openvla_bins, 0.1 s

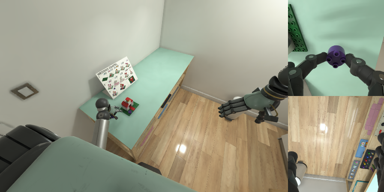R 447 92 449, 0 66 75, -94 -26 22, 126, tips 0 -75 145, 23 74 147, 0 74 147, -23 74 147. L -261 164 796, -2 49 87, -68 63 -37, 25, tips 0 22 144, 23 -78 145, 0 -20 146, -23 -79 145. Base. Head 20 49. Camera 800, 0 -66 -75

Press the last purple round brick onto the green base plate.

128 128 128 128 128 128 255 128 128 128 128 128 128 128 128 128 128 128 128 147 130 127 130 123 116 20 128 128 128 128 128 128 128 128 128 128 128 128 128 128 128 128 128
